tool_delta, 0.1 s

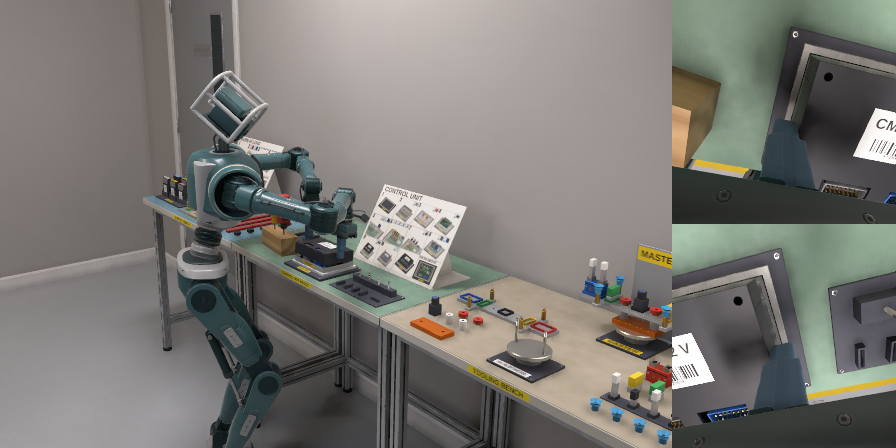R 14 807 2365, -8 100 -6, 59 -1 -81, 0. L -104 806 2525, -7 100 -5, 59 0 -80, 0. Base. Camera 880, 0 28 96, 100 0 0

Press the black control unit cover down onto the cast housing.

R499499499500500500500 L499502499499500500500
